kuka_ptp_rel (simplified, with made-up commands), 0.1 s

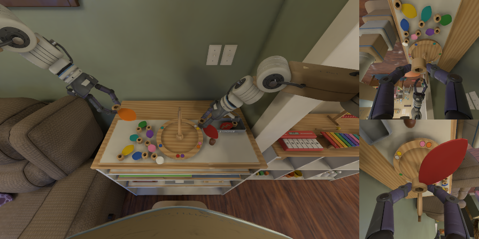R joints 93 32 -95 99 -56 2 0, 454 -102 210, 19 46 -87, -92 39 0, 25, tips 0 -21 146, 0 21 146. L joints 119 44 -117 85 -61 43 -40, 445 256 306, 0 -50 -87, 100 0 0, 25, tips 0 21 145, 0 -21 146. Torso joints 627. Base. Head 0 49. Camera 95 0 634, 66 0 -75, 0 -100 0

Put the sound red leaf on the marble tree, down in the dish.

R: PTP_REL {A1 3.24, A2 -5.20, A3 0.14, A4 -0.85, A5 -2.87, A6 -2.80, A7 11.56}
R: GRIP(10.0)
L: PTP_REL {A1 -0.02, A2 0.04, A3 0.01, A4 0.05, A5 0.01, A6 -0.04, A7 0.01}
L: GRIP(10.1)
